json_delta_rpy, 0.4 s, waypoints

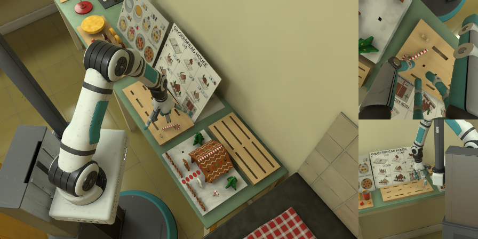R 264 443 102, 8 -4 -100, -37 93 -6, 36, tips 0 -26 147, 113 -37 129, 16 20 147, -16 21 147, -108 -35 133. Base. Camera 463 -302 1370, -9 50 -86, 99 9 -6

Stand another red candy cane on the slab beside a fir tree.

{"arm": {"position": {"x": 1.2, "y": -5.5, "z": -8.2}, "rotation": {"roll": -4.1, "pitch": -1.4, "yaw": -27.5}, "grip": 0.21, "thumb": {"thumb_x": 0.0, "thumb_y": 0.1, "thumb_z": 0.6}, "index": {"index_x": 0.3, "index_y": -0.2, "index_z": -0.3}, "middle": {"middle_x": -1.1, "middle_y": -0.1, "middle_z": 0.0}, "ring": {"ring_x": 0.5, "ring_y": -0.4, "ring_z": 0.0}, "little": {"little_x": -3.3, "little_y": -1.5, "little_z": -3.3}}, "base": {"forward": 0.5, "left": -0.1, "turn_left": 0.0}}
